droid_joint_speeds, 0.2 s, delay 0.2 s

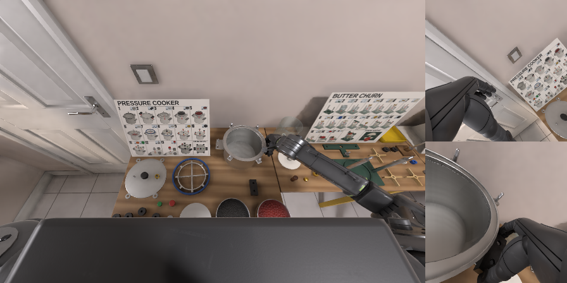R joints 13 56 -41 116 18 -64 59, 455 -267 104, 1 0 -100, 99 -12 1, 66, tips 12 0 105, 19 79 106, 5 79 105, -8 36 47, -18 35 43. L joints 55 132 -30 118 124 -67 4, 302 443 544, 0 0 -100, -100 0 0, 81, tips 13 10 103, 18 -89 104, 3 -90 105, -11 -90 102, -24 -88 86. Torso joints 890. Base. Head 0 58. Camera 118 1 695, 53 0 -85, 0 -100 0

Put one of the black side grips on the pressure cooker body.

[0.00, 0.00, 0.00, 0.00, 0.00, 0.00, 0.00, 0.36, 0.000, 0.000, 0.000, 0.000, 0.000, 0.000, 0.000, 0.000, 0.000, 0.000, 0.000, 0.000, 0.000, 0.000, 0.000, 0.00, 0.00, 0.00, 0.00, 0.00, 0.00, 0.00, 0.00, 0.000, 0.000, 0.000, 0.000, 0.000, 0.000, 0.000, 0.000, 0.000, 0.000, 0.000, 0.000, 0.000, 0.000, 0.000, 0.000, 0.000, 0.000, 0.00, 0.00, 0.00]
